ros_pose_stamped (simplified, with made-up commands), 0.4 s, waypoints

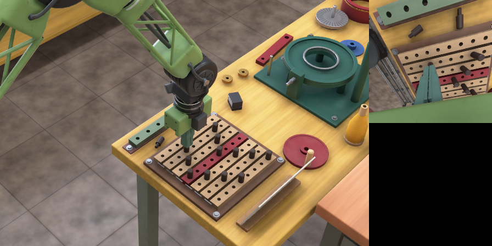R 831 -119 45, 0 0 -100, 100 0 0, 0. Camera 75 -783 1134, 53 47 -71, 69 -72 4
pose: {position: {x: 0.8310, y: -0.1187, z: 0.0450}, orientation: {x: 0.708, y: 0.706, z: 0.001, w: 0.002}}
gripper: {position: 0.0000}

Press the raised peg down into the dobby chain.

pose: {position: {x: 0.8307, y: -0.1183, z: 0.0244}, orientation: {x: 0.710, y: 0.704, z: -0.001, w: 0.002}}
